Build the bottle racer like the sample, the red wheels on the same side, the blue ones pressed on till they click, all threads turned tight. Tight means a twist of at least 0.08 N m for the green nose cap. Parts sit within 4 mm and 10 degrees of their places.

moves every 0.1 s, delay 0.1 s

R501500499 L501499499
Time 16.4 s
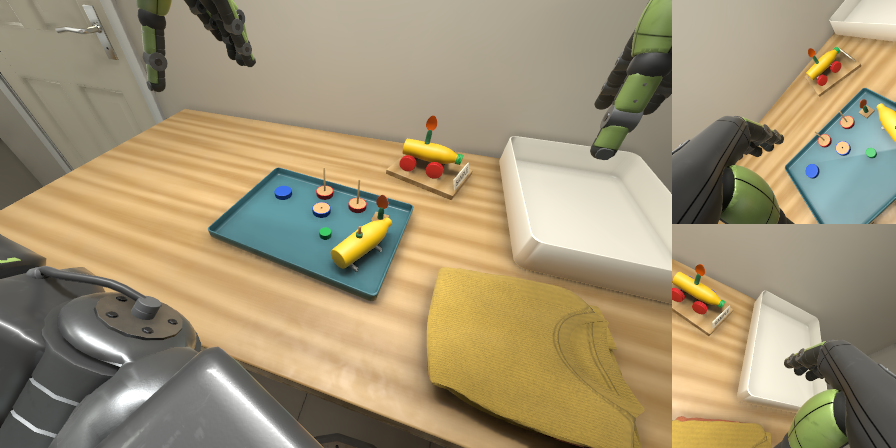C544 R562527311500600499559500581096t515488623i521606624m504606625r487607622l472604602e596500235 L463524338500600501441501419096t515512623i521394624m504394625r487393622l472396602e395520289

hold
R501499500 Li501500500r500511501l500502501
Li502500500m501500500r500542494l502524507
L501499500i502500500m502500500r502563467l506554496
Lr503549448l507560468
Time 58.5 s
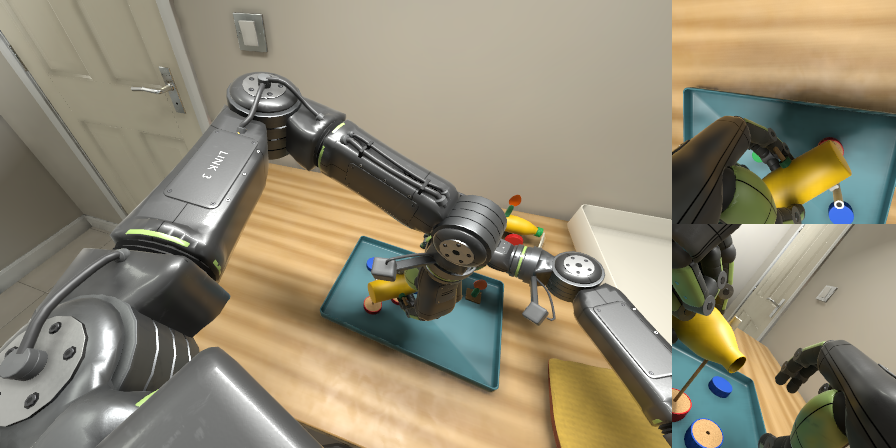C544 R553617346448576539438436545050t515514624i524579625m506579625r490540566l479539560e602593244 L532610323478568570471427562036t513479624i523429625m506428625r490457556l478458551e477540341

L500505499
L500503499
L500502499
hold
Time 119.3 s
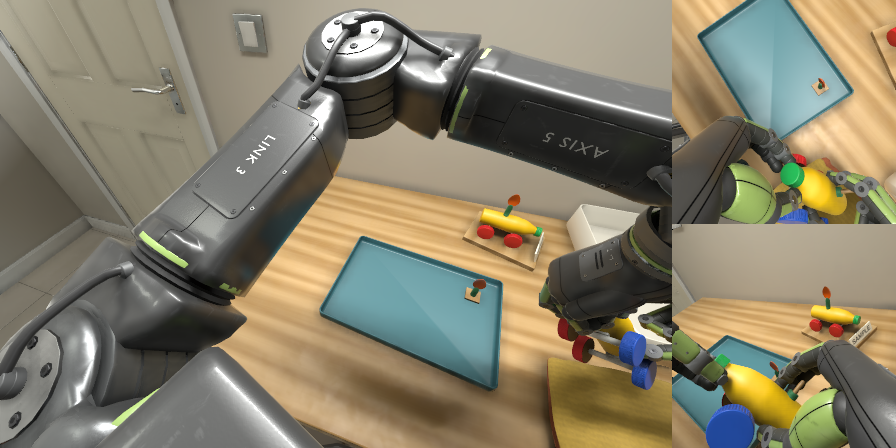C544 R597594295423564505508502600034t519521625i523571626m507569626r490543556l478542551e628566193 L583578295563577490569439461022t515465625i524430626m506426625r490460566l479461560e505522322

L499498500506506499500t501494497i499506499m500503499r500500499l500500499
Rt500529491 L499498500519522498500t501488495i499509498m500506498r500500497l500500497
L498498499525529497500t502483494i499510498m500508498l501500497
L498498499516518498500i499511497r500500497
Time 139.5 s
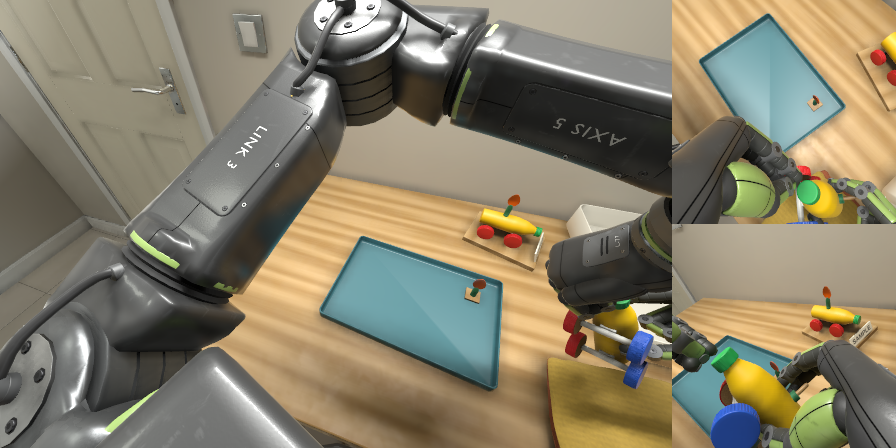C544 R598594295423564505508502600034t518522624i522571625m505570625r490543556l478542551e627566193 L581574297561579495568445451000t517452622i525448626m506456622r490458557l478459552e504518320

L498499500495494500500t498504499i499498500m500491502r500501502l500500501
L499500499489486500500t497524502i502482501m500479503r500502506l500501503
Rt499528491i500486496 L500502500479473501500t497533502i502476501m500468504r500501505l501502507
L501503500471463502500t497529502i500479500l500501504
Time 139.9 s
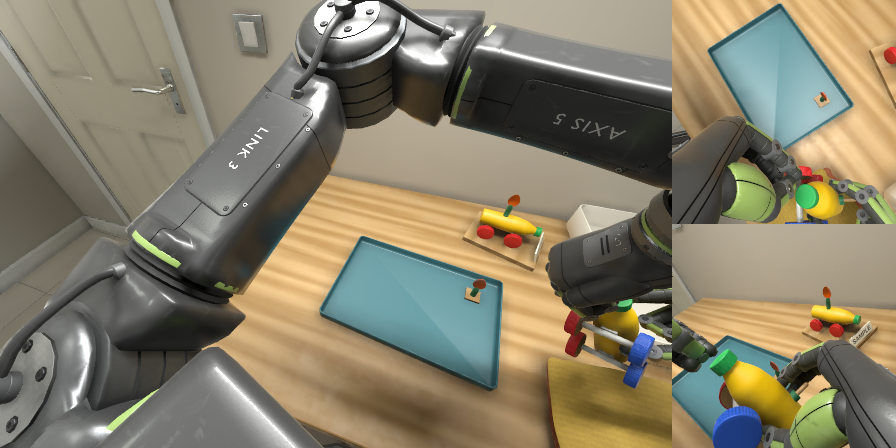C544 R598594295423564505508502600034t517522624i523571625m505570625r490543556l478542551e628566193 L581574296561579495574440470009t515464623i526438627m506442624r490460561l478460554e505521322

L501504501468459503500i498489499m500486500r500500502l500500502
L502504501468459502500t500504500r500500502l500500502e491521516
L501504500468459502500
L500503499473465502500t501499501r500500502
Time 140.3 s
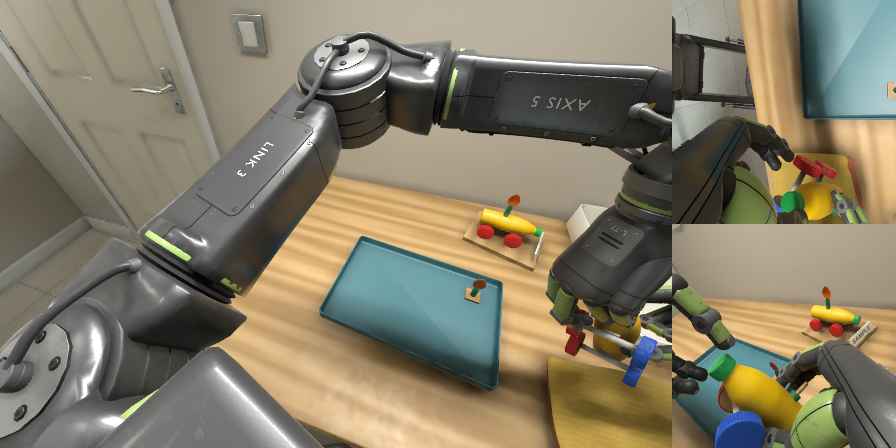C544 R597594295423564505508502600034t515521624i524571625m505570625r490543556l478542551e627566192 L582576297562578495571447546048t514485623i525422626m506422625r490460564l478461558e500531329

L499501500485482501500r500500502l501500501
L499500500496495500500i499501500m500501500
hold
hold
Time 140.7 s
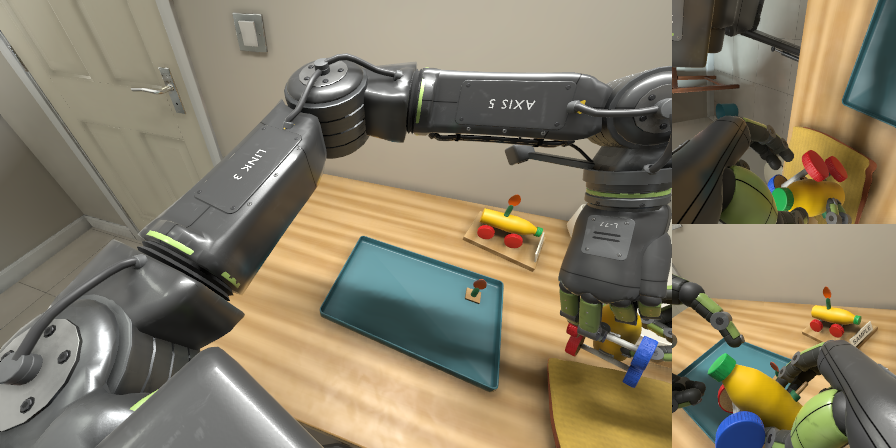C544 R598594294423564505508502600034t515521624i524571625m505570625r490543556l478542551e628566192 L583577297562578495557459571047t515484624i524422626m506422625r490460566l479461559e498534331

hold
hold
L500498499500500502500
L503496497501500505500
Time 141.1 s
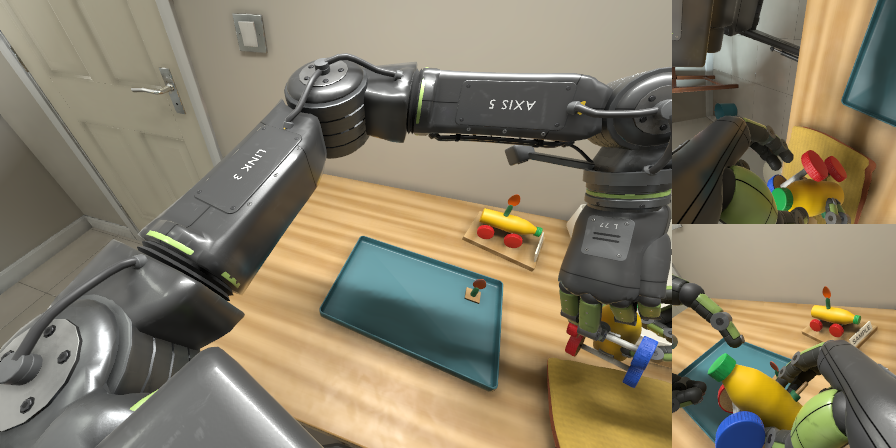C544 R598594295423564505508502600034t515521624i524571625m505570625r490543556l478542551e628566192 L583577297562579495558459571046t515484624i524423626m506423625r490460566l479461559e498534332

L507495495502500509500
L509494494502500512500
L507494495501500511500
L504496497501500507500
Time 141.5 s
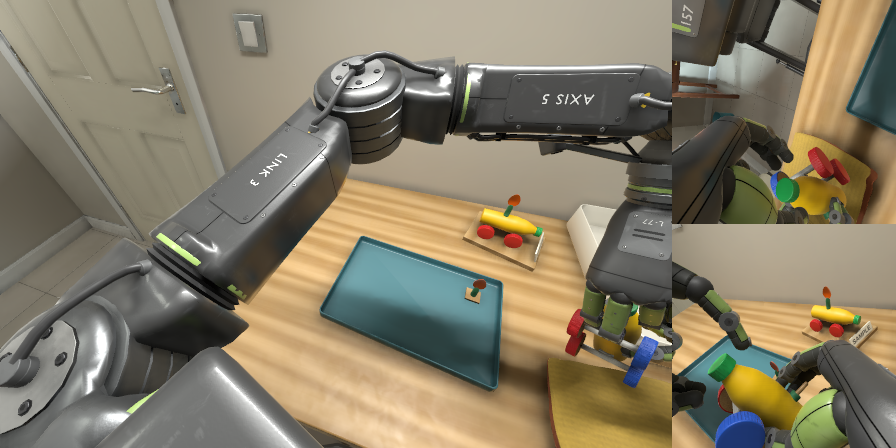C544 R598594295423564505508502600034t515521624i524571625m505570625r490543556l478542551e627566192 L586575295548588497564468570046t515484624i524423626m506423625r490460566l479461559e509531323

L500497499501500503500
hold
Rt500529491i499487497m501486495
hold
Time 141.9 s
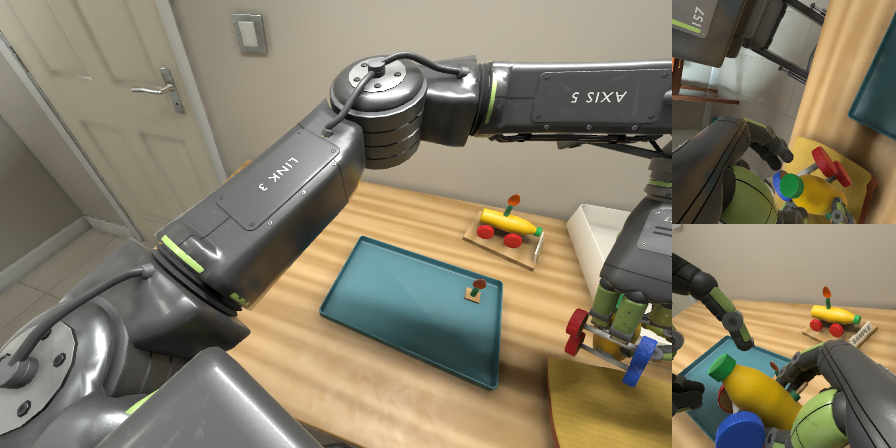C544 R597594295423564505508502600034t514521624i524570625m506571625r490543556l478542551e628566192 L586575294545589497565469570046t515484624i524423626m506423625r490460566l479461559e511531322

hold
hold
Rt504528492
hold
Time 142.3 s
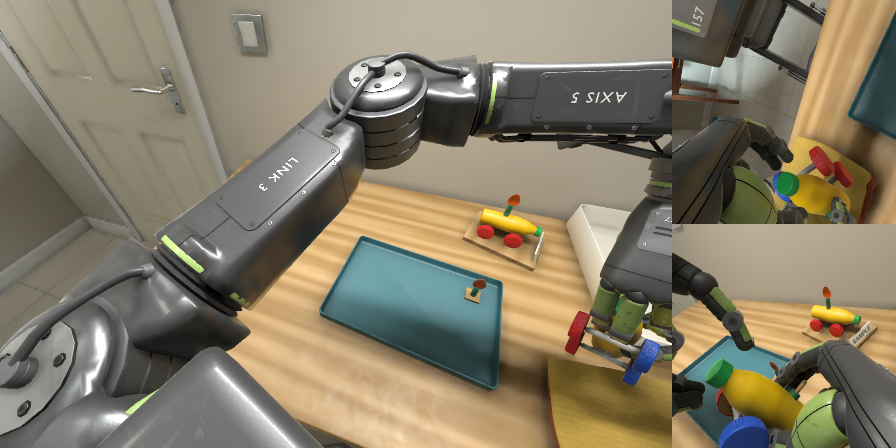C544 R597594295423564505508502600034t512522624i524570625m508571625r490543556l478542551e627566193 L586575294545589497565469570046t515484624i524423626m506423625r490460566l479461559e511531322

Lt500495500i500506499m500505500
L498500501
L498501502i500505500m500505500
Lt500496500i500504500m500505500
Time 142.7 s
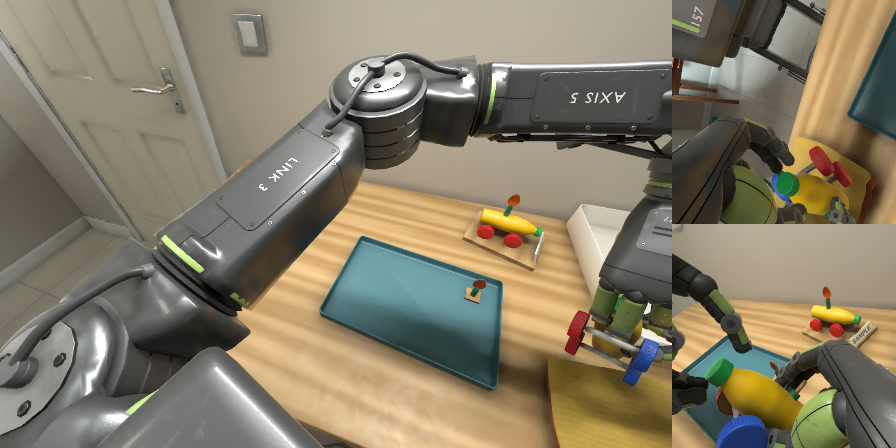C544 R597594295423564505508502600034t513521624i524570625m508571625r490543556l478542551e627566192 L586575295545589497565469570037t515480624i524428625m506427625r490460566l479461559e511531322

Lt500496500i500504500m500505500
Rt505528492m498485495 L499499500t500496500i500505500m500505500
Lt500496500i500504500m500505500
Lt500496500i500504500m500505500
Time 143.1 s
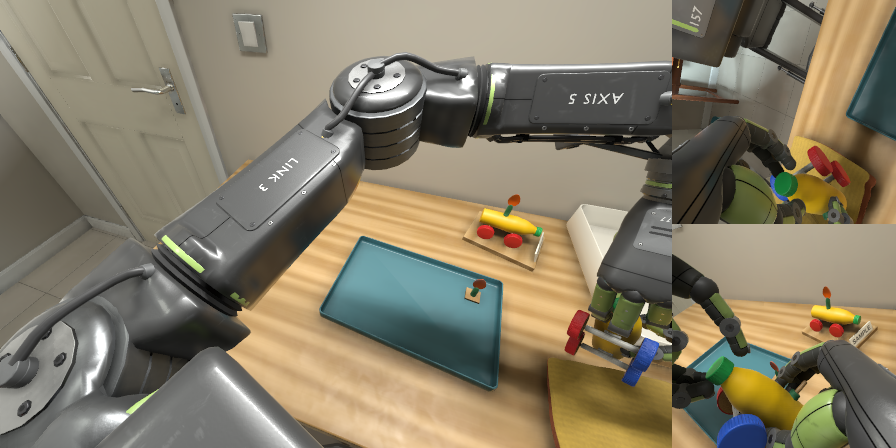C544 R597594295423564505508502600034t514521624i524570625m507571625r490543556l478542551e627566192 L587575295545589497565469570027t515476624i524433625m506433625r490460566l479461559e511531322

Lt500496500i500505500m500505500
Lt500496500m500505500
Lt500495500i500505500m500502500
L498499500t500501500i500505500m500499500
